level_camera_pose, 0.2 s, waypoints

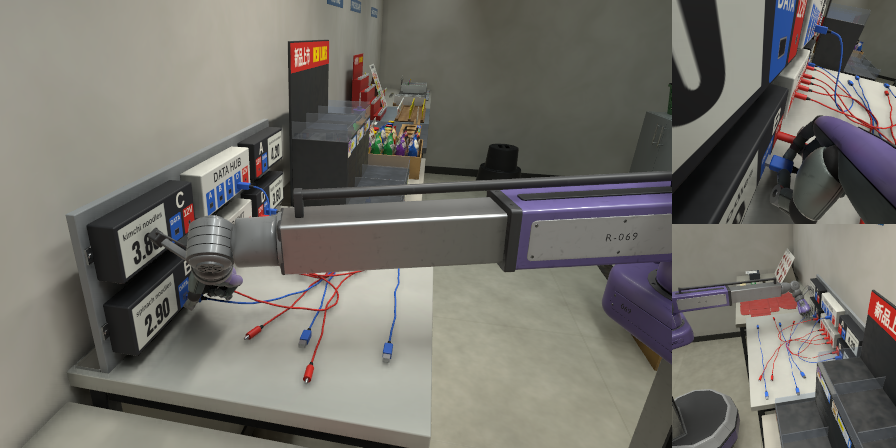R -248 464 715, -45 89 6, 25 6 97, 0, tips 16 36 104, 19 59 103, 7 32 71, -8 29 65, -17 31 57. Base. Camera 1354, 1 39 92, 100 -2 0
R438616429455589506525506597000t500500500i500500500m500500500r500500500l500500500 B500500500

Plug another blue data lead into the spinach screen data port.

R436616429456589506524505597000t506526482i506476480r499500498l501500501
